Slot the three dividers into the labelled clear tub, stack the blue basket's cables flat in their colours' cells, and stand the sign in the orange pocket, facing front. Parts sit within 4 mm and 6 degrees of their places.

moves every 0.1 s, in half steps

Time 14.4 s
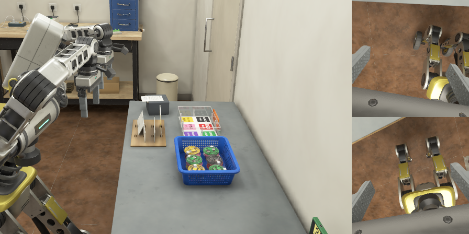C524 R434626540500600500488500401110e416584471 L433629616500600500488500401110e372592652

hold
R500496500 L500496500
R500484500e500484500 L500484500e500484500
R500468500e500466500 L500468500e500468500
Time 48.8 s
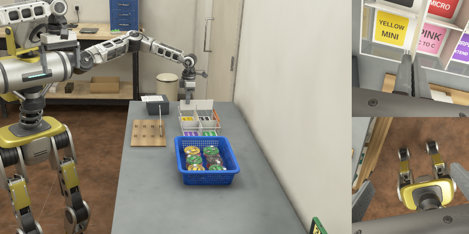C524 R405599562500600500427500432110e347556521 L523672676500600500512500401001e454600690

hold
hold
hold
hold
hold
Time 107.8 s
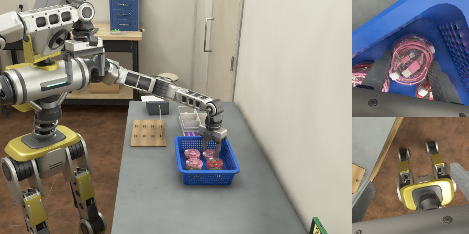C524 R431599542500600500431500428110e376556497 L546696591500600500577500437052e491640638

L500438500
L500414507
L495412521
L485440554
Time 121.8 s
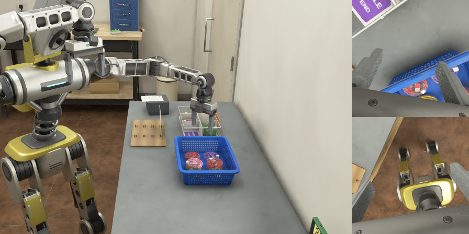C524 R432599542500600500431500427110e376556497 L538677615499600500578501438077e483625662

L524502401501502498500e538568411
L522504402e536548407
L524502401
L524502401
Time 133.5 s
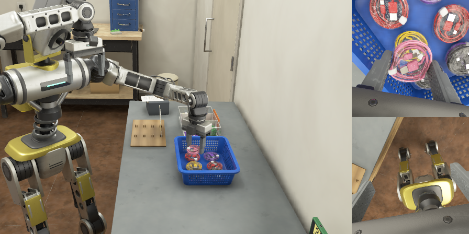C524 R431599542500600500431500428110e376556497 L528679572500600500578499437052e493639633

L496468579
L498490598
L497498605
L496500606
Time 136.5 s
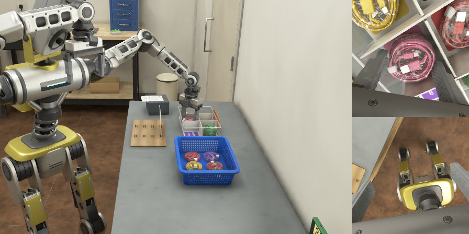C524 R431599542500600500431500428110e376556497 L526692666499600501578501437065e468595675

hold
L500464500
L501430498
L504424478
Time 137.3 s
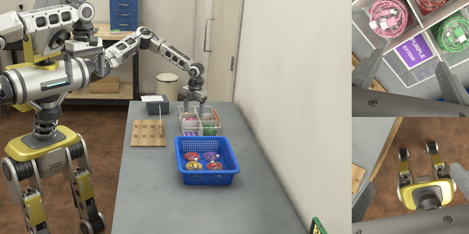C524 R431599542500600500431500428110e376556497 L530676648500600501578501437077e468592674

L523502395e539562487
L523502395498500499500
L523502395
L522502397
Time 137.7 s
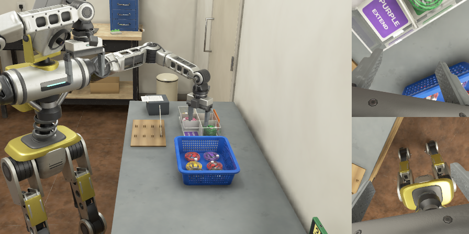C524 R431599542500600500431500428110e376556497 L534677625500600500578500437077e477608670

L522502397
L523502398
L523502395
L521502394
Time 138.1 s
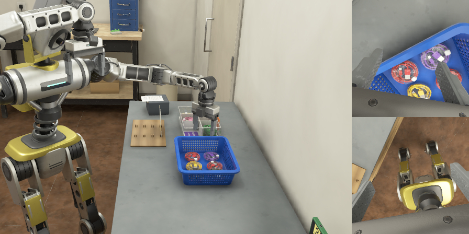C524 R432599542500600500431500428110e376556497 L539677602500600500578500437077e487630655

L521502394
L523502395
L523502395
L523502395
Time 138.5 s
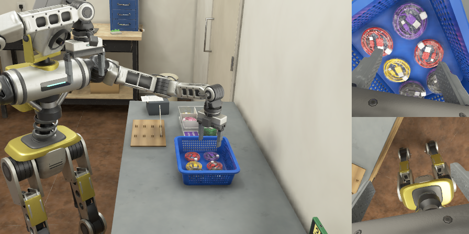C524 R431599542500600500431500428110e376556497 L544677579499600500578501437077e494637632

L522502397
L522502397
L521502401
L517506423
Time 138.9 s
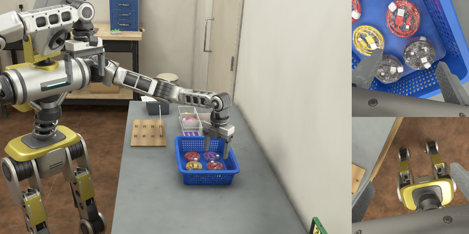C524 R431599542500600500431500428110e376556497 L548677558499600501578501437077e496633608

L512512449
L507510478
hold
hold
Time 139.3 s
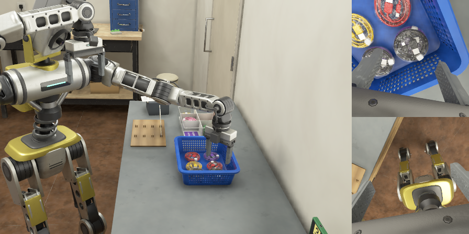C524 R431599542500600500431500427110e376556497 L549679553500600501578500437077e495631600

L502502501
hold
hold
L500524497
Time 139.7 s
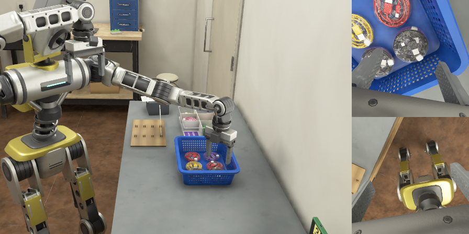C524 R431599542500600500431500428110e376556497 L549679553500600500578500437077e495631600

L500548497498502499500
L500560497
L500558497
L500552497
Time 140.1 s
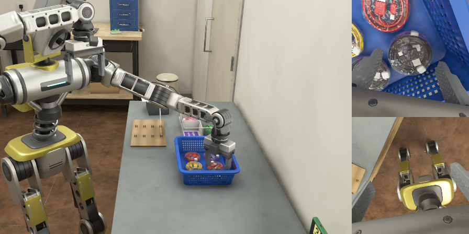C524 R431599542500600500431500428110e376556497 L549692552500600500577500436077e493635599

L501542498
L500524500
hold
hold
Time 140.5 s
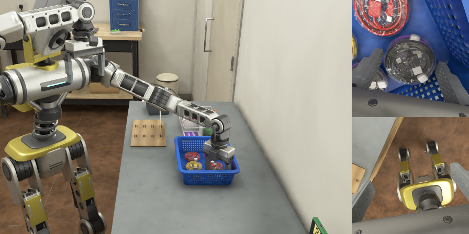C524 R431599542500600500431500428110e376556497 L549696552500600500577499436077e492637598

L500500500500500500475
hold
hold
hold
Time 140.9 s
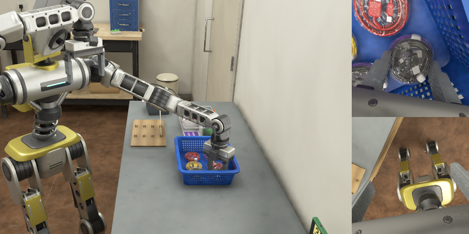C524 R431599542500600500431500428110e376556497 L549696552500600500577499436052e492637598

hold
hold
L500470500
L502438501
L501414508
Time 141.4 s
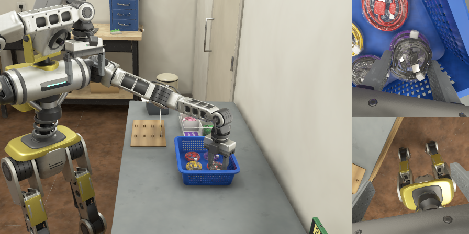C524 R431599542500600500431500428110e376556497 L549688553500600500577499436052e494635599

L499412522
L497438555
L496470586e507516585
L496492606
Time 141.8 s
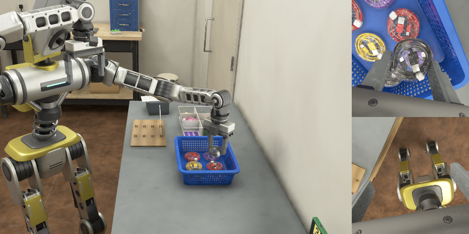C524 R431599542500600500431500428110e376556497 L548676566501600499577499436052e496633612

L497500609
L495502611
L495502611
L495502611500498503500
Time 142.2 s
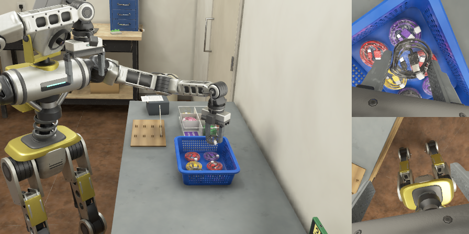C524 R431599542500600500431500428110e376556497 L548676588501600500577499436052e494635634

L497502609
L497502609
L495500611
L495500611
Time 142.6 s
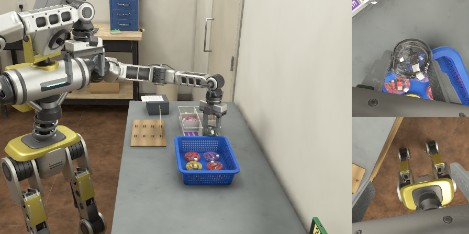C524 R431599542500600500431500428110e376556497 L547677615500600500578500437052e488629653

L497500609
L497502609
L495502611
L495500611
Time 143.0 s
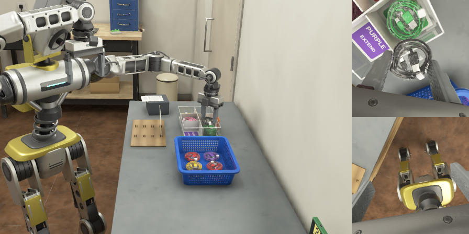C524 R431599542500600500431500428110e376556497 L546677639500600500578500437052e481618666

L497500609
L497500609
L495500611
L497500612
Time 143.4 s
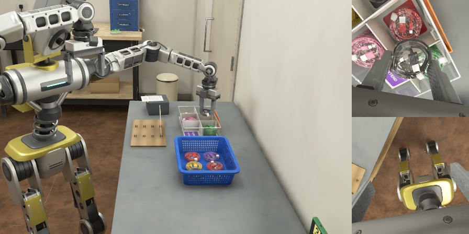C524 R431599542500600500431500428110e376556497 L546677663500600500578500437052e476606671

L495502611
L497502609
L496502604
L496512576
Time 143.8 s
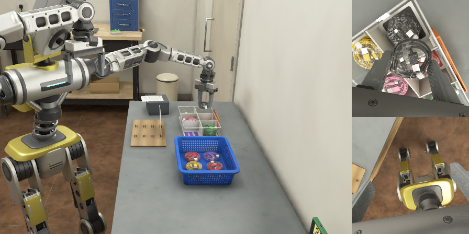C524 R431599542500600500431500428110e376556497 L545678686500600499578500437052e476607671

L498520546
L499518522
hold
hold
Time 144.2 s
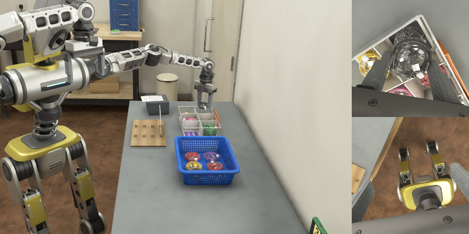C524 R431599542500600500431500428110e376556497 L545680690500600499578500437052e478611670

hold
L501518498
L501540498
L501554498503500500500
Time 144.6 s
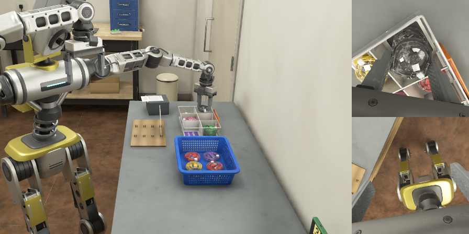C524 R431599542500600500431500428110e376556497 L545686690500600500578500437052e478613669

L500554500
L500546500
L500534500500500500513
L500516500
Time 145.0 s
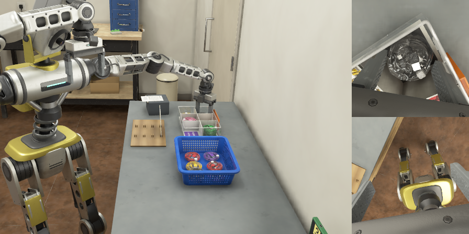C524 R432599542500600500431500428110e376556497 L545695690500600501578501437065e480619667

L500504500
hold
hold
hold
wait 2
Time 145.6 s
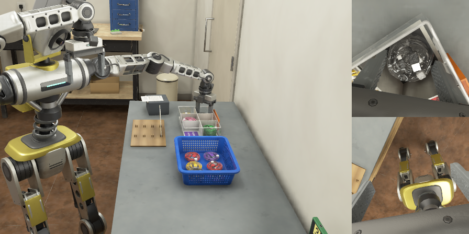C524 R431599542500600500431500428110e376556497 L545695690500600501578501437065e480619667

L500484500
L500464500
L500444500
L500432497
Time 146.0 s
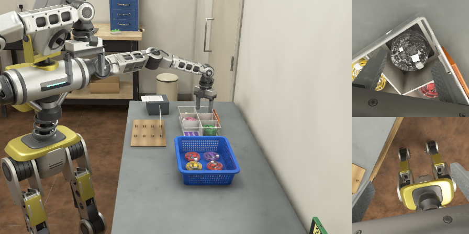C524 R431599542500600500431500428110e376556497 L545686690500600501578501437065e479614669

L499432477
L496442452498500499512
L490466426
L488490404
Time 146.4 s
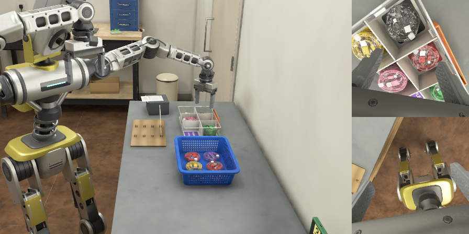C524 R431599542500600500431500428110e376556497 L544676677501600501578500437077e475602672

L488502394499500502500
L489502393
L489502393
L489500393
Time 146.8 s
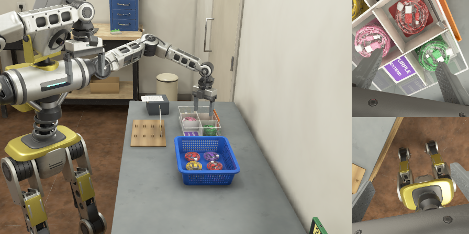C524 R431599542500600500431500428110e376556497 L541676654500600501578500437077e474599671

L489502393
L488502394
L488502394
L489502393
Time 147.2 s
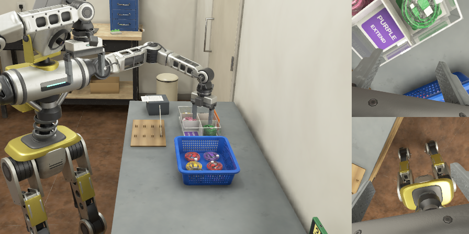C524 R431599542500600500431500428110e376556497 L538677631500600501578500437077e478607669

L489502393e526596472
L489502393e530590455
L489500393e534580441
L489502393e531574431
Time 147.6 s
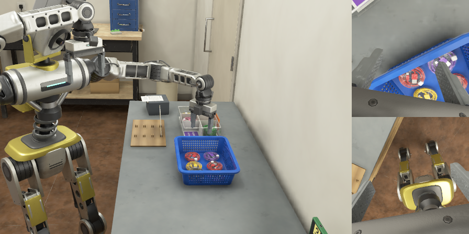C524 R431599542500600500431500428110e376556497 L536677610500600500578500437077e484627660

L489502393e530558425
L489502393e528544421
L488500394e525536419
L488502394e523522418
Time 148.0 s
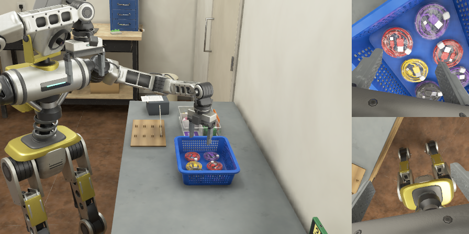C524 R431599542500600500431500428110e376556497 L533677584500600500578500437077e490638642

L488502394e522506419
L489500393498500499500e517506416
L489500393
L489502400
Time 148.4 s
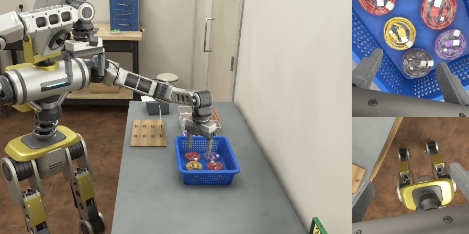C524 R431599542500600500431500428110e376557497 L531677561500600500578500437077e494640623

L493508422
L494512448
L496508475
hold
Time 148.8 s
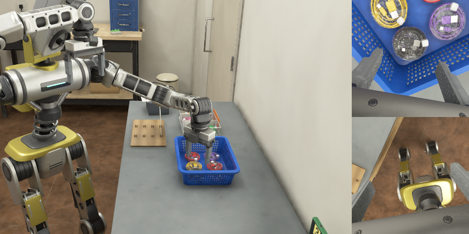C524 R431599542500600500431500428110e376557497 L529679551500600500578500437077e494640612

hold
hold
hold
L502524501
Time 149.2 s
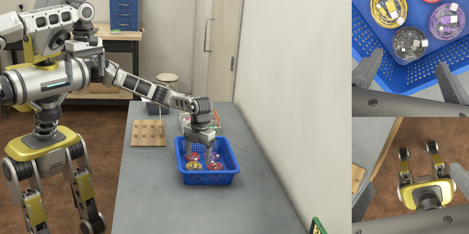C524 R431599542500600500431500427110e376557497 L529679551500600500578500437077e494640612

L502550501
L500562503
L500558503
L500552503
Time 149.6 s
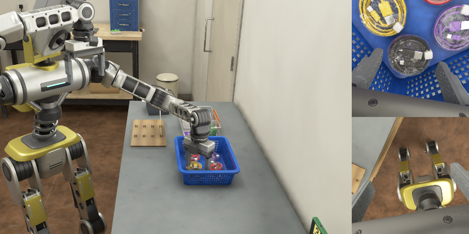C524 R431599542500600500431500428110e376557497 L530692552500600500578500437077e492644613

L500542500
L500524500
L500508500
hold
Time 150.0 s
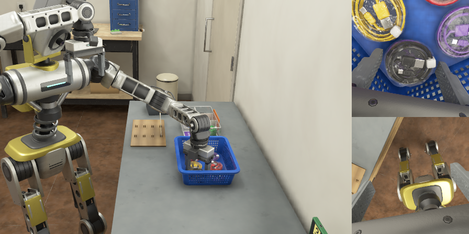C524 R431599542500600500431500428110e376557497 L530696552500600500578500437077e492646613

L500500500500500500475
hold
hold
hold
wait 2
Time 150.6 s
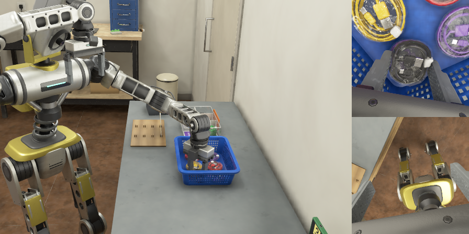C524 R431599542500600500431500428110e376557497 L530696552500600500578500437053e492646613

L500470500
L500436500
L502414507
L503412522
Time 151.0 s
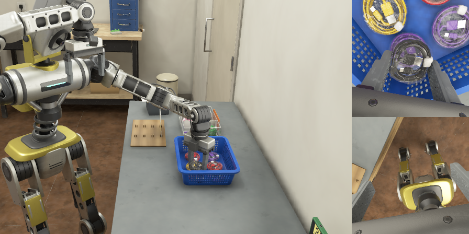C524 R431599542500600500431500428110e376557497 L530685552500600500578499437052e493642614

L505438554
L509470586e503478580
L511494607e496480596
L511500610e487484595
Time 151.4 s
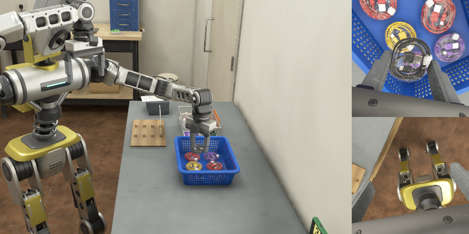C524 R431599542500600500431500427110e376556497 L531676566501600500578499437052e494636629

L511502610
L511500610
L510500612
L510502612
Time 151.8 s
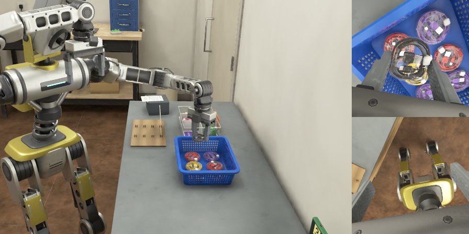C524 R431599542500600500431500428110e376556497 L534676593501600500578499437052e489631649

L513502611
L513500611
L511500610
L511500610
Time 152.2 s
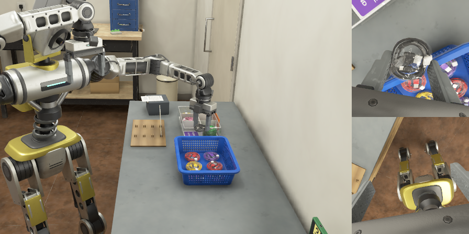C524 R432599542500600500431500428110e376556497 L537677614500600500578499437052e482619665

L511500610
L511500610
L511502610
L513500611
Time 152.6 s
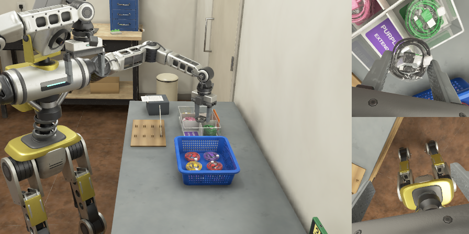C524 R431599542500600500431500428110e376556497 L540677641500600500578500437052e476606671

L513500611
L511502610
L510502612502500501500
L511500610
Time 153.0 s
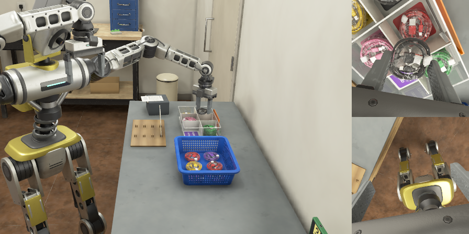C524 R431599542500600500431500428110e376556497 L542677666500600500578500437052e473602673

L511500610
L511504603
L507514578
L503522547
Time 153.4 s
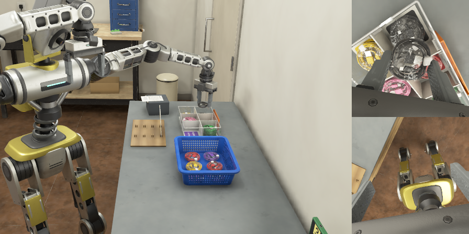C524 R431599542500600500431500428110e376556497 L544678686500600500578500437052e476608671

L502516521
hold
hold
hold
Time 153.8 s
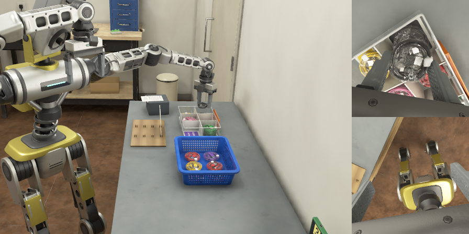C524 R431599542500600500431500428110e376556497 L545680690500600500578500437052e477610670

L502526501
L502550501
L503556500
L502542501500500500513
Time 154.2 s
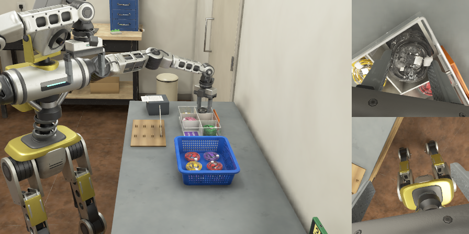C524 R432599542500600500431500428110e376556497 L545689690500600500578500437052e479615668

L500524500
hold
hold
hold
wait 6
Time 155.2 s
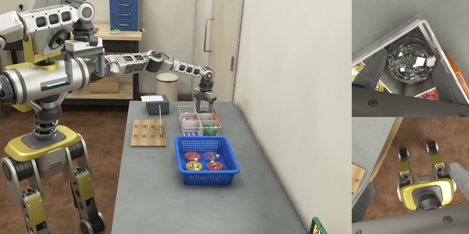C524 R431599542500600500431500428110e376556497 L545692690500600500578500437065e480617668

L500464500
L500430497
L498424479
L500442456500498500512
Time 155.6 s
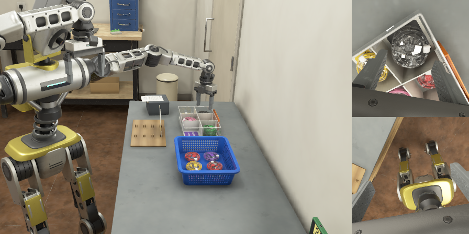C524 R431599542500600500431500428110e376556497 L545680688500600500578500437065e477610670

L502468430
L503490408
L503502398
L502502397498498499500
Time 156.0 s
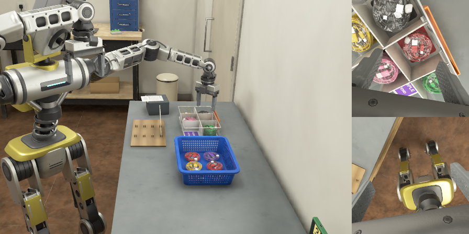C524 R431599542500600500431500428110e376556497 L545676673500600501578500438077e475605671

L502502397
L503502398500498500500
L503504398
L503502398
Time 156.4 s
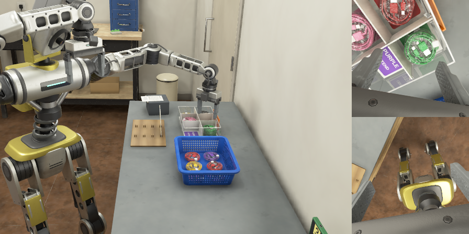C524 R431599542500600500431500428110e376556497 L546677647500600501579500439077e478610669

L503502398498498499500
L503502398
L502502397500498500500
L502502397
